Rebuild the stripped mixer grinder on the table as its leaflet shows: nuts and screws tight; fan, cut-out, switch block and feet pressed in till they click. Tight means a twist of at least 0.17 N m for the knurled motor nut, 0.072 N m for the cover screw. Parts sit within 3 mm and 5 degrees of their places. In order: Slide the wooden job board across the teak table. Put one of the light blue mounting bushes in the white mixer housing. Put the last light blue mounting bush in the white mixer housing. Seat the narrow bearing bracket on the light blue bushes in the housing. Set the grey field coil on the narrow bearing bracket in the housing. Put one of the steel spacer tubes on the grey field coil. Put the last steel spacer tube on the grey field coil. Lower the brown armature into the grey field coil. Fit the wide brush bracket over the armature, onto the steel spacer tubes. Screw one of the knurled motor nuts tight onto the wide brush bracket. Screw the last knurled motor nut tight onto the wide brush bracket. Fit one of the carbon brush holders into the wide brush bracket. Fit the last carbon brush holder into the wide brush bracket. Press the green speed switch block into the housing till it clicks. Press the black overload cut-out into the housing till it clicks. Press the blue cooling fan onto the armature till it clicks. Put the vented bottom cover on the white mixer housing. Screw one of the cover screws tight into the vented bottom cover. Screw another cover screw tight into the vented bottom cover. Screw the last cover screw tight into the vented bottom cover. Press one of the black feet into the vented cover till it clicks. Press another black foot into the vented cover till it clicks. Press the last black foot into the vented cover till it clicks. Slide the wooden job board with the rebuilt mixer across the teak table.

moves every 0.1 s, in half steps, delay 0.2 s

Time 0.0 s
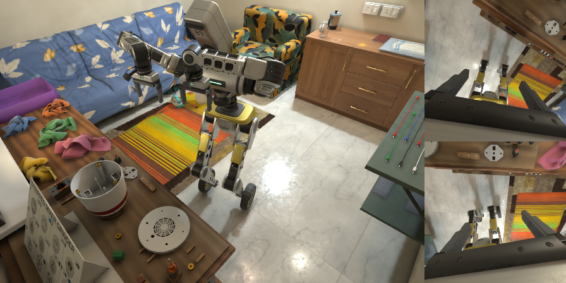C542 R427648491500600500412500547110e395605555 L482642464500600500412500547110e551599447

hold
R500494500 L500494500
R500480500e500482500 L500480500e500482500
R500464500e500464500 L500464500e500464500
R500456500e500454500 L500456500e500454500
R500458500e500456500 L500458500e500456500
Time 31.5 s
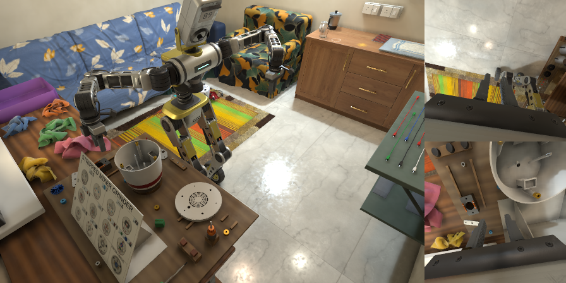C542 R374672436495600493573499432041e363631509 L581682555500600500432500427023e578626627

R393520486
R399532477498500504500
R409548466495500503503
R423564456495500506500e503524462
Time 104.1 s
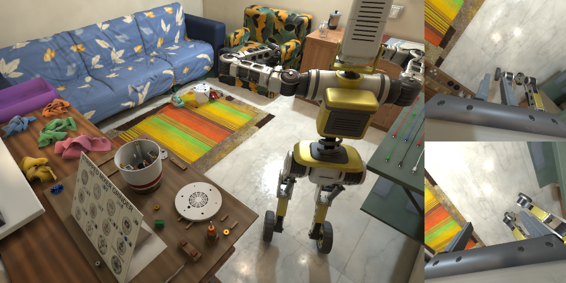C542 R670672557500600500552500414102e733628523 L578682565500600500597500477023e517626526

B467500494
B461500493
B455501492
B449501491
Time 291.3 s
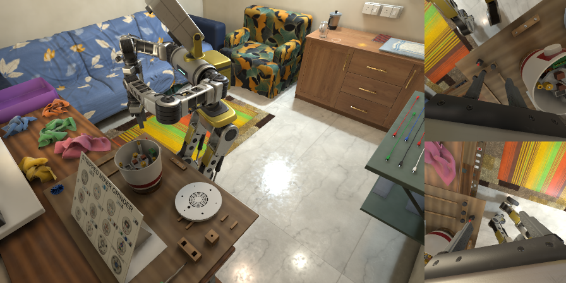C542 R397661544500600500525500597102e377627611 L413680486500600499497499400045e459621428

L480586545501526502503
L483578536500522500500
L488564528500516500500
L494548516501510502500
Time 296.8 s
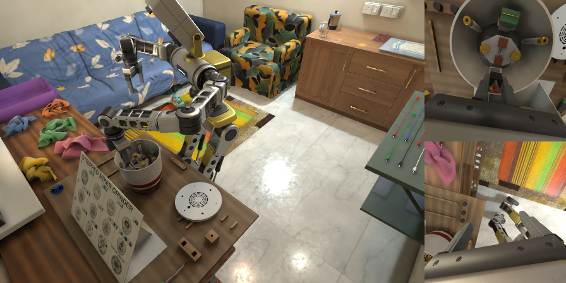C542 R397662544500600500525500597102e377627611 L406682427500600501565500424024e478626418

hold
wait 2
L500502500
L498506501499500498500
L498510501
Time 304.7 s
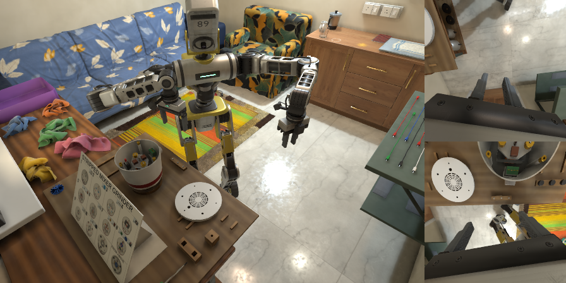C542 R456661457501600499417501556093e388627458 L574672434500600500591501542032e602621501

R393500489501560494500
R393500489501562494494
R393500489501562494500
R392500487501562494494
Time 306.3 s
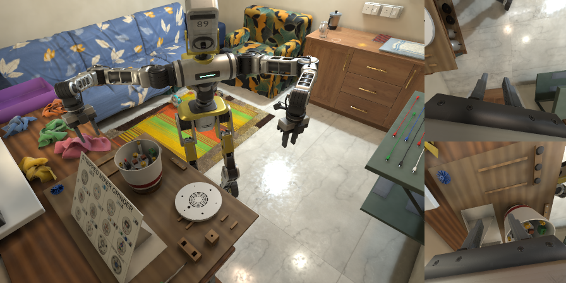C542 R364668444511599487576500565051e361632521 L574671434500600500591501542032e602621501

R421570469496550501500
R422574468496548501497
R424576467494546502500e497508471
R424574467493546500500e498510465
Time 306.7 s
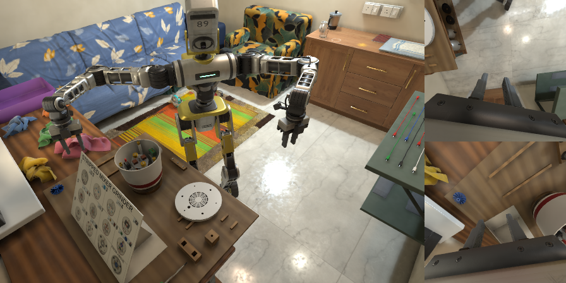C542 R348681439506598482593501536045e361632520 L574671434500600500591500542032e602621501

R424572467494548499500e498506455
R424574467496548501495e504504442
R424576467496546501500
R428576469494546499500
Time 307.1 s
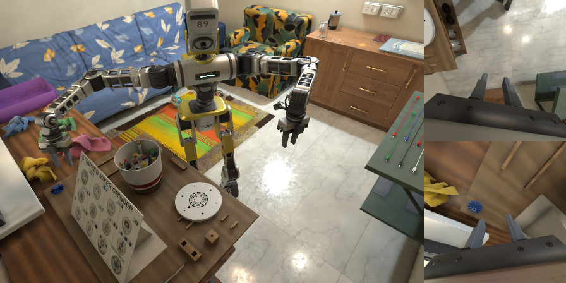C542 R331697433500598478600500501040e360633512 L574671434500600500591500542032e602621501

R437566473496540501500
R448554477497532502500
R469540483497520502500
R485532489
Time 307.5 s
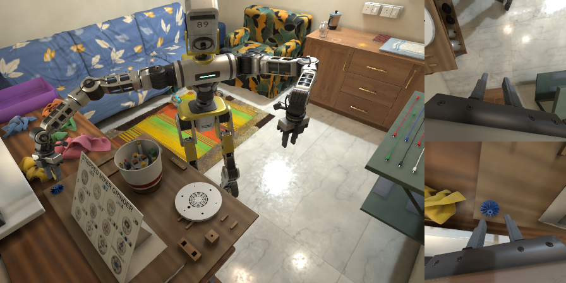C542 R316711428493597477595500470040e363635496 L574671434500600500591500542032e602621501

R495520493498502501500
hold
hold
hold
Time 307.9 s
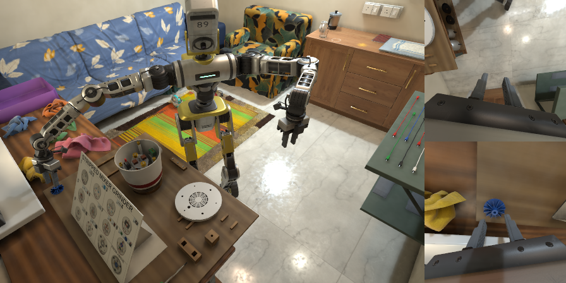C542 R312717426491597476593500464040e366638487 L574671434500600500591500542032e602621501

R502514499
R502526499
R502530499
R500526500
R500520500
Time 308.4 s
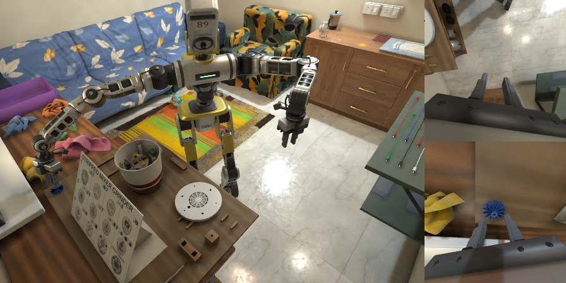C542 R313720426491597476593500464040e368641484 L574671434500600500591500542032e602621501

R500514500
hold
hold
hold
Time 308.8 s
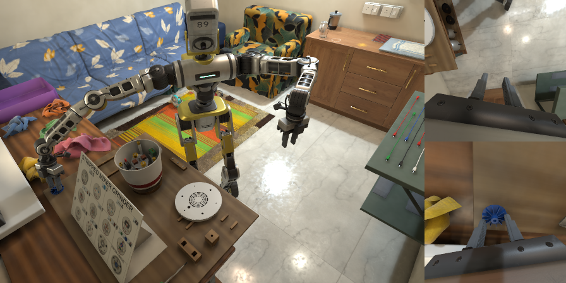C542 R313724426491597476593500464040e369643483 L574671434500600500591500542032e602621501

hold
hold
R498500501
hold
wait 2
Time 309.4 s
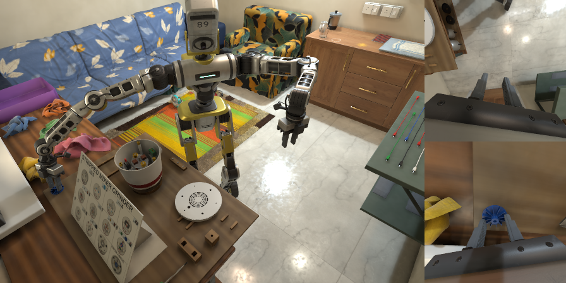C542 R313724426491597476593500464040e369643482 L574671434500600500591500542032e602621501

R499502498502500499460
hold
hold
hold
R500500500
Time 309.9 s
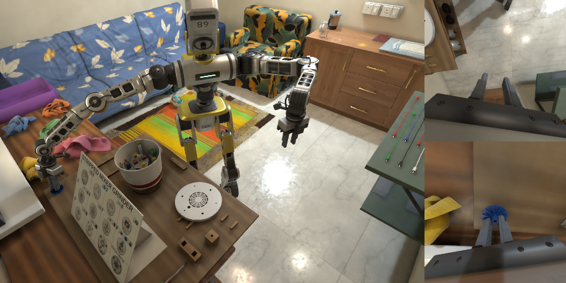C542 R312725426491597476593500464014e370645481 L574671434500600500591500542032e602621501

hold
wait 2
R500488500
R501476502
R517462508500494500500
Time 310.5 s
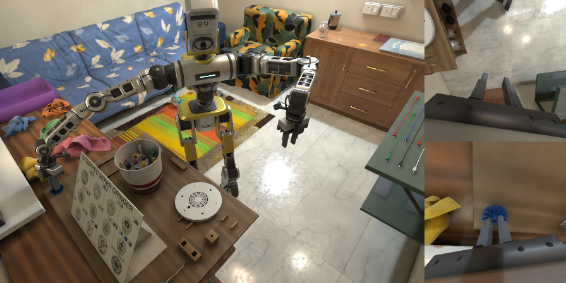C542 R313724426491597476593500464014e369644482 L574671434500600500591500542032e602621501

R537454511500484500500
R555438513499476498500
R566422518500470500500
R571414519500466500500
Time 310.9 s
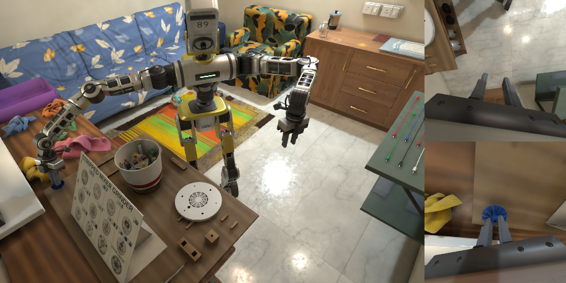C542 R318716428493597476596500471014e365637491 L574671434500600500591500542032e602621501

R572412521500466500500
R572412521502466499500
R574414522502466499500
R576416523502464499500e499498542
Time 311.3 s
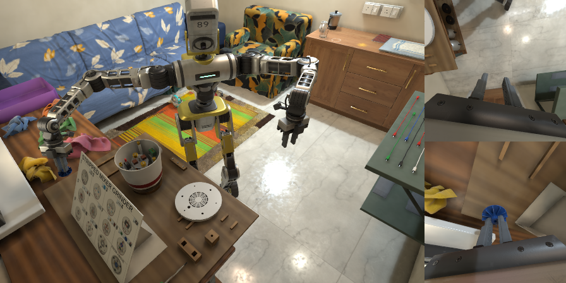C542 R333697432498596474600501494014e361633511 L574671434500600500591500542032e602621501

R578418522502462499500e503502532
R586428519503460498500e502502520
R596440519503458498500
R606454517502454499500
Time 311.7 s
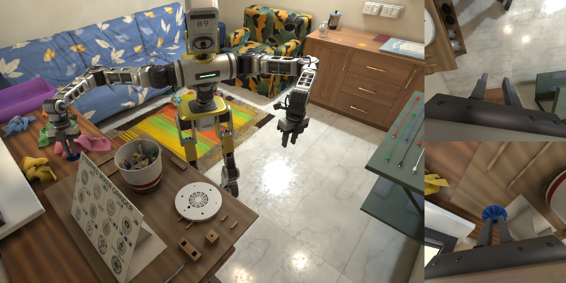C542 R351677437505597475597501524014e361632521 L574671434500600500591500542032e602621501

R613468517502452499500
R617484514503450498500
R619496511502450496500e498504482
R618504506502450496500e498504470
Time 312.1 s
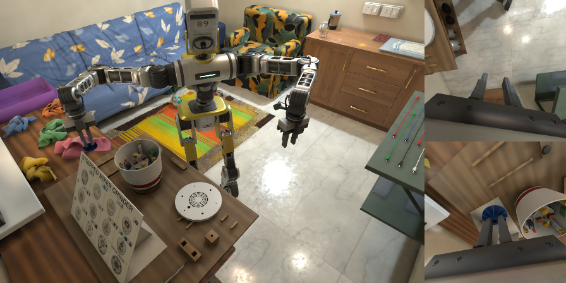C542 R371670440511597477586502551014e361632523 L574671434500600500591500542032e602621501

R618508502502450499500e498502458
R616514493502450499500e498500441
R612520483502452499500
R597522479502458499500
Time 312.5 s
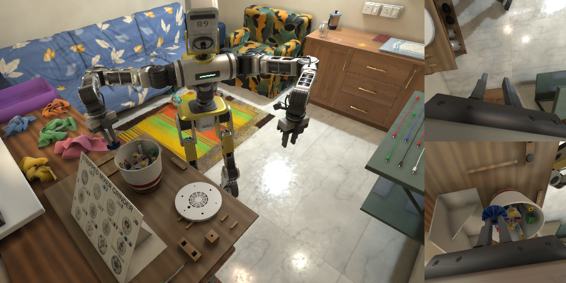C542 R396671441519597484562501578014e360632518 L574671434500600500591500542032e602621501

R577522478501466497500
R554522483499476498500
R531522488500486500500
R514516495500492500500
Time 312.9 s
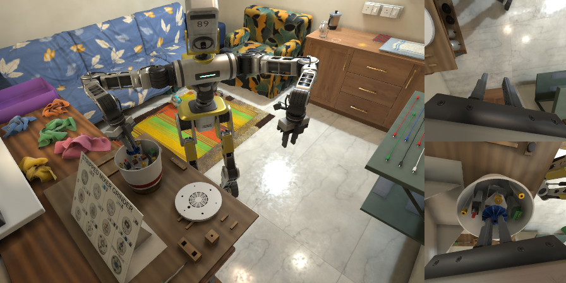C542 R415675437524597491537500593014e362632502 L574671434500600500591500542032e602621501

R503506498
hold
hold
hold
R500502500
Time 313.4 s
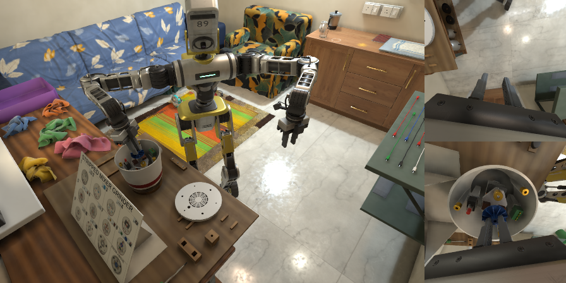C542 R418678435524597492533500595014e362632498 L574671434500600500591500542032e602621501

R499508498
R499510498
R499510498
R500510500
R500510500
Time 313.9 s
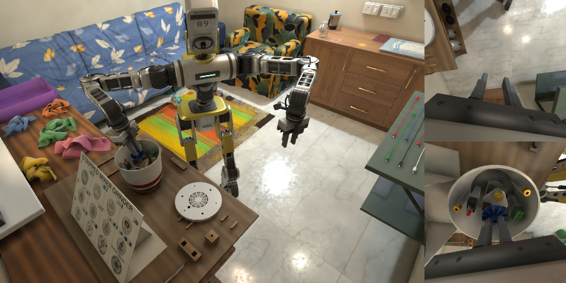C542 R417679435524597492533500594014e362632498 L574671434500600500591500542032e602621501

R500508500
hold
hold
hold
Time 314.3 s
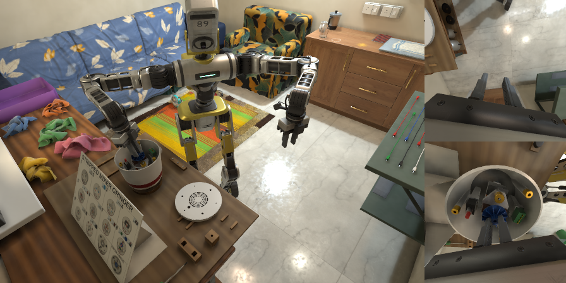C542 R417681435524597492533500594014e362632498 L574671434500600500591500542032e602621501

R500504500
R500510500
R500514500
R500516500
R499514503
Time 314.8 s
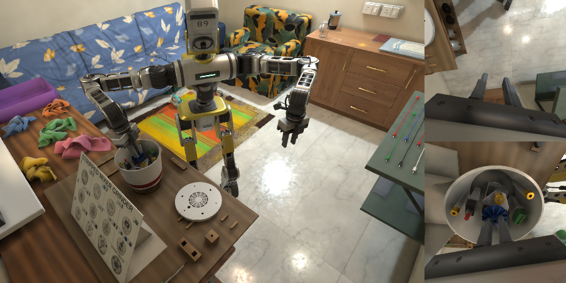C542 R417683435524597492533500594014e362632498 L574671434500600500591500542032e602621501

R498516501
R498520501503500501500
R498522501
R500522500
